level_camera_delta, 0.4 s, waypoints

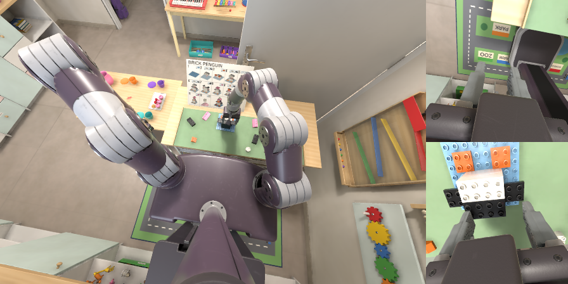R 109 798 451, -1 100 0, 99 0 -11, 73. L -334 690 293, 0 100 0, 99 0 -17, 36. Base. Camera 898, 0 93 36, 100 0 0

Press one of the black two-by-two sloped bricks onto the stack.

R609505481500451500476 L501500500500500500500 B500500500
